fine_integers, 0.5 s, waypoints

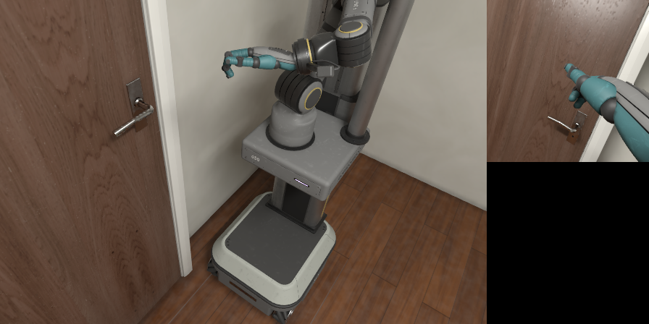R 368 17 1189, 59 -31 -75, 13 -88 46, 0, tips 54 81 67, 19 68 88, 4 71 93. Camera 848 348 1583, -59 -38 -71, -58 81 5
36766,1726,118867,25774,3693,7969,0,5426,8085,6677,1934,6758,8806,393,7053,9320

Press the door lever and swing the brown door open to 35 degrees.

41481,-14887,108156,25436,6992,4056,0,5401,8082,6654,1931,6749,8802,396,7038,9315
